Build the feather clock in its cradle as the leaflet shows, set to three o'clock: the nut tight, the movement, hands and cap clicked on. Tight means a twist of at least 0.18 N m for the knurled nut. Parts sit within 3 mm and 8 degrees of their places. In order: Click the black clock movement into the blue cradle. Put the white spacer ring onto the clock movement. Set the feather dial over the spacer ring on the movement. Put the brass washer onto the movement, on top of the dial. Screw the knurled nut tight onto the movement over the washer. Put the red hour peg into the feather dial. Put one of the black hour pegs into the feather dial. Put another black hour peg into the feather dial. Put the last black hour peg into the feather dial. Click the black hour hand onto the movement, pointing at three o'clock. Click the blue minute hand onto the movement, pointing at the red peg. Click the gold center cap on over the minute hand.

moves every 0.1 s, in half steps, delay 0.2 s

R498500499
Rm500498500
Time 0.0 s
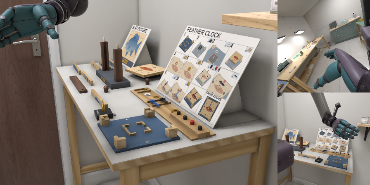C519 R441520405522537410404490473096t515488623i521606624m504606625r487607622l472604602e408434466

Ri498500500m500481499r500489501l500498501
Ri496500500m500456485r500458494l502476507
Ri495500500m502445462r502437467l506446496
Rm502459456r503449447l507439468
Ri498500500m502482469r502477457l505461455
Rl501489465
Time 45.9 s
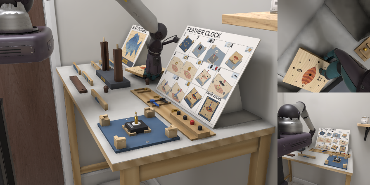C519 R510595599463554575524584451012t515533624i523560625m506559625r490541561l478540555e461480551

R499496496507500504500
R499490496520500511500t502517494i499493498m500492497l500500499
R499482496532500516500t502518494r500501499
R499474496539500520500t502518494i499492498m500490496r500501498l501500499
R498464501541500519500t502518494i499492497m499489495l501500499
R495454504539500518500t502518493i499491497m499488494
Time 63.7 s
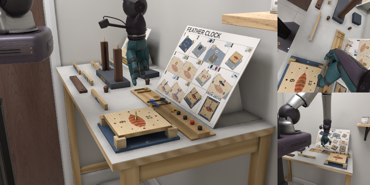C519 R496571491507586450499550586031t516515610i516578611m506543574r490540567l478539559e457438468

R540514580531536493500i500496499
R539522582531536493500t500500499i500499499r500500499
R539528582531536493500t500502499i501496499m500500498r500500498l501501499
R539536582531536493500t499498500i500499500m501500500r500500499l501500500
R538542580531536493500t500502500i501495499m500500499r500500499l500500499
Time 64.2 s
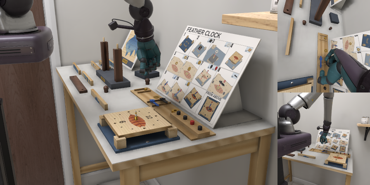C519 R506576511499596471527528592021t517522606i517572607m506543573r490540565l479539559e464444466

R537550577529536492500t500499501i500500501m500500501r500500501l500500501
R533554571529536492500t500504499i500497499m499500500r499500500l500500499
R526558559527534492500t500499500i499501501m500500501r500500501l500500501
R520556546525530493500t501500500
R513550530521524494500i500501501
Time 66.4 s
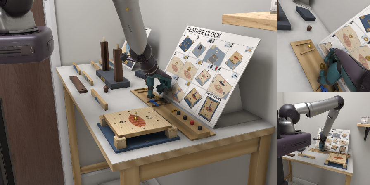C519 R515602531502600503561497579019t517523606i517571608m506543574r490540566l479539560e482478460

R498502499
hold
Rt499500500
hold
hold
R500502500t499500501
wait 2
Rt500505501i500495500
Rt501505500
Ri501495500
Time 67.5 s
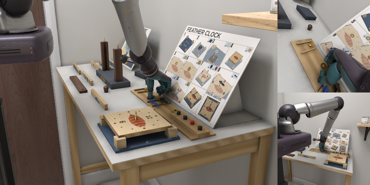C519 R515603531502600502562497579018t517523606i517570608m506543574r490540566l479539560e483479460

Ri501495500
Ri500495500
R498502499t500502500i500495500
Rt500503500i500495500
Rt500504500i500495500
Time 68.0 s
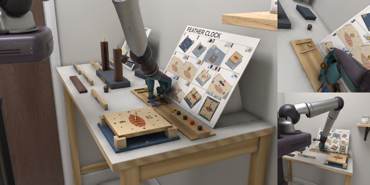C519 R515603531502600503562497579010t517528606i518562608m506543574r490540566l479539560e483479460

Rt500501500i500498499
Rt500503499i501496498m500500497r500500497l500500498
Rl501500497
Rm500500497r500500497
Rm500500497r500500497l501501497
hold
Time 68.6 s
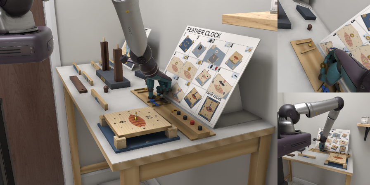C519 R515603531502600503562497579008t518530606i518562608m506543570r490540563l479539556e482479460

Rm500500497r500500497l500500498
Rm500500497r500500497l500500498
hold
R498498501m500501498r499501498l500501498
R498492501
R498484501
R498476501m500500499r500501499
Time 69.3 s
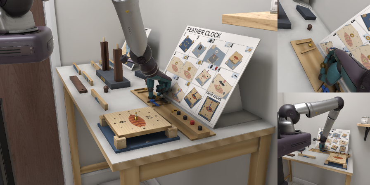C519 R515603531502600503562497579008t518530607i518562608m506544566r490541558l479540553e482479460

R493462483502502491500
R483446455501500477500
R473438422502500466500
R466440398502500464500
R464452384502500470500e407496362
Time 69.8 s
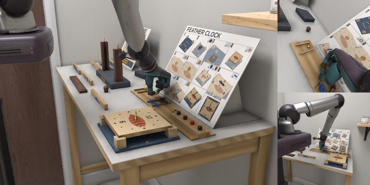C519 R514596527509600503561492579009t518530607i518562608m506544565r490542558l479541552e477473453

R464462377501500477500
R465470373501500483500
R465474373
R465478373
R465480373499500504500
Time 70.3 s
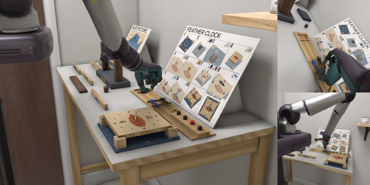C519 R507586502528596504559480578009t518530607i518562608m506544565r490542558l479541552e454473424

R467484372499500511500
R468486370499500517500
R472492377499500523500
R475498386498500528500
R480504410498500530500
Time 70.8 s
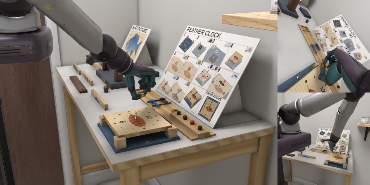C519 R500583474523597504560483578009t518530607i518562608m506544565r490542557l479541552e418483405

R486510437500500527500
R491512463500500521500
R496512480500500515500
R498510492
R499506498499500504500
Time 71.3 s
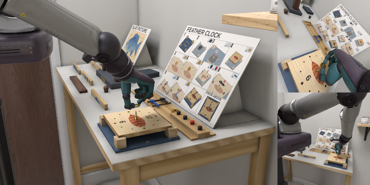C519 R496584458505600503562495579009t518530607i518562608m506544565r490542557l479541552e412486404

hold
hold
hold
hold
hold
